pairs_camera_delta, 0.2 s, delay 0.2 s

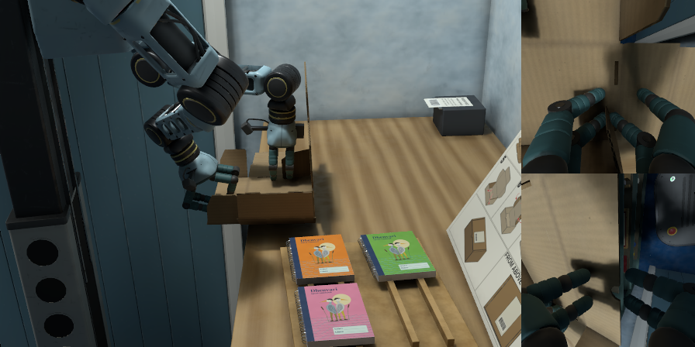R -82 68 1394, 52 75 40, -85 43 30, 36, tips 19 -26 110, 19 26 111, -19 26 111, -19 -26 111. L 49 -1 1461, 1 88 47, 6 -47 88, 39, tips 19 44 131, 19 -11 131, -19 -5 130, -19 8 131. Base. Camera 610, -5 -91 -40

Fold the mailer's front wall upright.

R: position x=+27 y=-32 z=-15 rotation rx=+0.1 ry=-0.3 rz=+0.7 grip=+1 thumb thumb_x=+0 thumb_y=+0 thumb_z=+1 index index_x=+0 index_y=+0 index_z=+0 middle middle_x=+0 middle_y=+0 middle_z=+0 ring ring_x=+0 ring_y=+0 ring_z=+1 | L: position x=+0 y=+8 z=+5 rotation rx=+0.1 ry=-0.4 rz=+1.0 grip=+1 index index_x=+0 index_y=+0 index_z=+1 middle middle_x=+0 middle_y=+14 middle_z=-6 ring ring_x=+0 ring_y=-17 ring_z=-7 | base forward=+0 left=+0 turn_left=+0.0
